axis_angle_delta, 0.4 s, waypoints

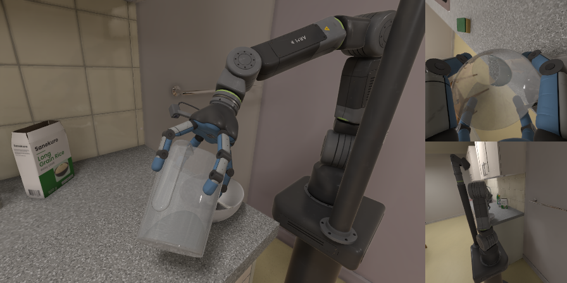R 116 536 1055, -19 66 -73, -34 -74 -58, 108, tips 0 -63 147, 64 -1 147, 0 61 147, -68 0 147. Camera -141 730 1253, 68 -64 -36, -67 -74 6

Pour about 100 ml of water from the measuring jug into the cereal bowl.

position: 0.9 -1.1 -0.6; rotation: 0.82 0.58 0.00 10.1; gripper: 9.3; thumb: -0.1 2.0 -0.1; index: -2.8 -0.3 -0.1; middle: -0.1 -3.1 -0.4; ring: 3.2 -0.2 -0.2
